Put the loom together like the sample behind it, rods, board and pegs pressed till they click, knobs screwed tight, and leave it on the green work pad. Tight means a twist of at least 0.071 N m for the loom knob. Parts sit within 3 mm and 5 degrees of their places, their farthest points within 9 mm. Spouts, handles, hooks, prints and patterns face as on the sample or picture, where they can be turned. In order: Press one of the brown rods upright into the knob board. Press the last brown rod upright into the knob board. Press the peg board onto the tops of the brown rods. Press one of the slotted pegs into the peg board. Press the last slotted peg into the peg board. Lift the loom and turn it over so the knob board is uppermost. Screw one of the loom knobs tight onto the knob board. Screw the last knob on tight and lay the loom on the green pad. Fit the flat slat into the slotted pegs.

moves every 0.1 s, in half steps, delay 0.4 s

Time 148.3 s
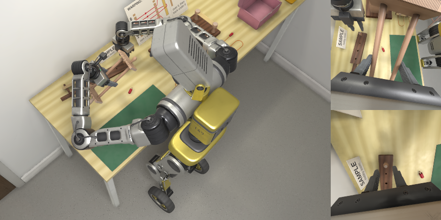C563 R467872517500600500574499433037e538807516 L457836460548582531554500416072e438818377

hold
hold
hold
hold
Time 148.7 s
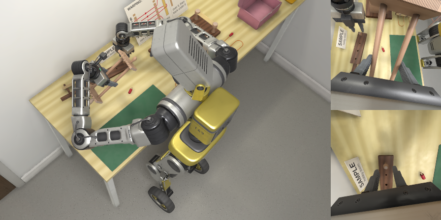C563 R467873517500600500574500433037e538808516 L457836460548582531554500416072e438818377

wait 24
R500514500
R500530500
R499542498
R499544498
R500536500
R501526502
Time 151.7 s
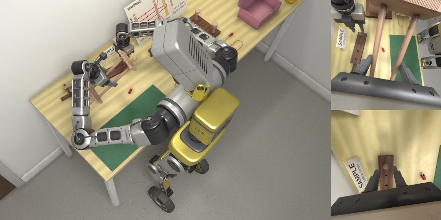C563 R467875517500600500574500433037e538808516 L457836460548582531554500416072e438818377

hold
hold
R499500498
R500500500502500499472
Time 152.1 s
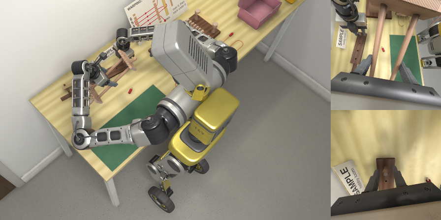C563 R467884517500600500574500433037e537812514 L457836460548582531554500416072e438818377

hold
R500500500500500500500
hold
hold
hold
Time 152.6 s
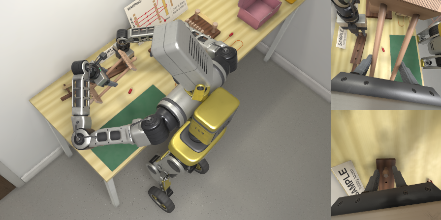C563 R467885517500600500574500433025e537813513 L457836460548582531554500416072e438818377

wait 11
R500482500
R500462500500494500500
R497448499498470505500
R499444498495442508500
R502450495496426512500
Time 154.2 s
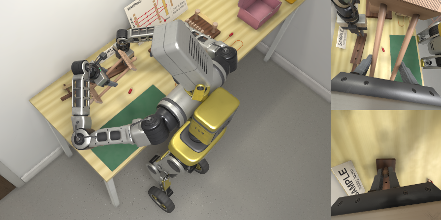C563 R467885517500600500574500433017e537813513 L457836460548582531554500416072e438818377

R504456488497418514500
R505462485500414517500
R507462485501414519500
R509462484503414518500
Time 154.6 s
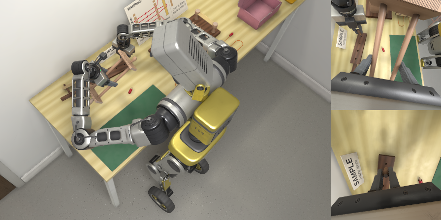C563 R466875516497600498587502451017e539809517 L457836460549582531554500416072e438818377

R508462482505416519500
R506462483506416521500
R508462482508416522500
R508462482511416524500
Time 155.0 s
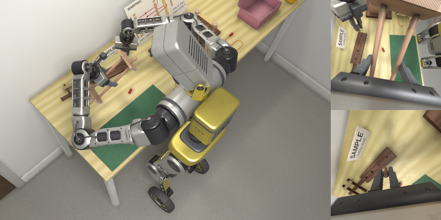C563 R468866514487599493599513510017e546805522 L457836460549582531554500416072e438818377

R508462482514416525500
R509462484514418525500
R508464482516418526500
R508462482517420528500
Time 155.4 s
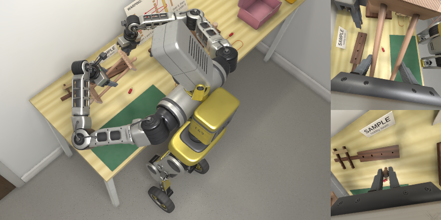C563 R469858510478597487571525566017e553803526 L457836460549582531554500416072e438818377

R508462482519420529500e527490509
R509462484522420530500e527488509
R508462482523422532500e526494507
R508462482525424533500e528498507
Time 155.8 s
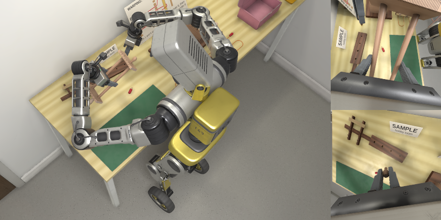C563 R471850506470594481515524596017e559802528 L457836460548582531554500416072e438818377

R510462481528424534500e526498505
R511462483529426536500e526496505
R508462482530426536500e526496505
R508462482531428537500e520498503
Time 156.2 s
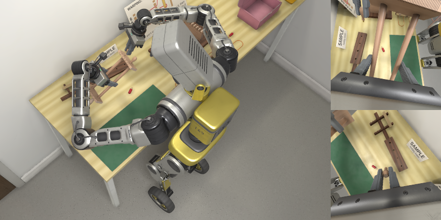C563 R473841502462589476455505589017e564800530 L457836460549582531554500416072e438818377

R508462482534428539500e520498503
R508462482536430540500
R510462481536432540500
R510460481539434541500
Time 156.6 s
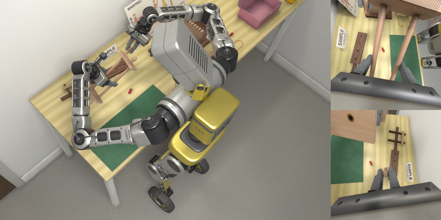C563 R475833498454584471418472550017e570799531 L457836460549582531554500416072e438818377

R508462482540434543500
R508462482542436544500
R508462482542438544500
R508460482545440545500
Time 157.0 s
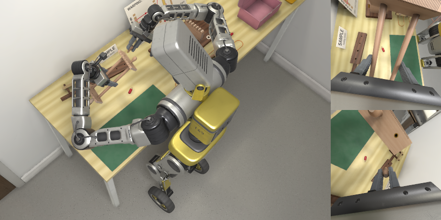C563 R477825495446577466419442495017e574799532 L457836460548582531554500416072e438818377

R510462481545442547500
R508462482547444546500
R506462481547446546500
R500470477547448546500e502500499
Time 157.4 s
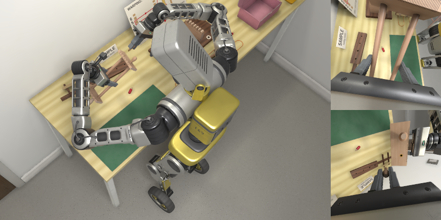C563 R479816491440570462455430444017e578799532 L457836460548582531554500416072e438818377

R491482476544454543500e500504500
R485498478530470529500
R483510483514488514500
R486510492
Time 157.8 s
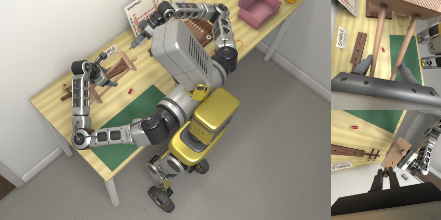C563 R480808487434562458507449414017e580800532 L457836460548582531554500416072e438818377

R493504498
R498502501500498500500
hold
hold
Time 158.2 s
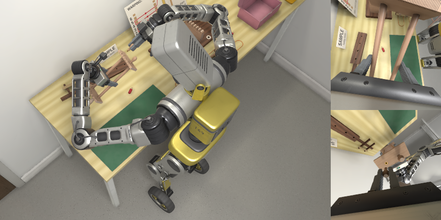C563 R478807482430557456536474410017e579801532 L457836460548582531554500416072e438818376

hold
hold
hold
hold
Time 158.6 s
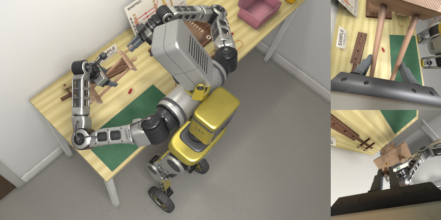C563 R477808482431556455537475411017e578802532 L457836460548582531554500416072e438818376

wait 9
R509508495502500499500
R513516489
R505514492
R496506495
R492502497
R495500498
R497500499
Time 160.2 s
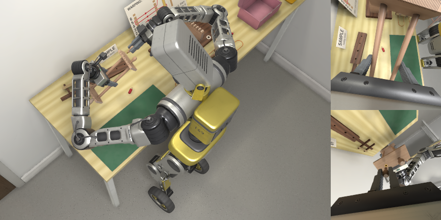C563 R478809481431557456537475410017e579802531 L457836460548582531554500416072e438818376

hold
hold
hold
hold
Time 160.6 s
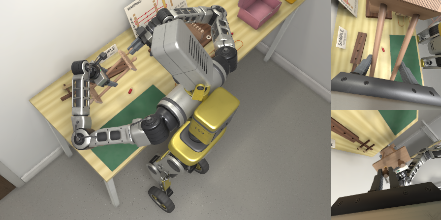C563 R477810480431557455537475411017e578803531 L457836460548582531554500416072e438818376

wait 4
R496500500
R493500498
R490502497
R488504496
R490504495
R492504495
hold
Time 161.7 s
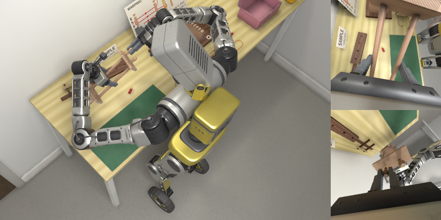C563 R477810480431557455537475411017e577803531 L457836460548582531554500416072e438818376

R497502499500502500500
hold
hold
hold
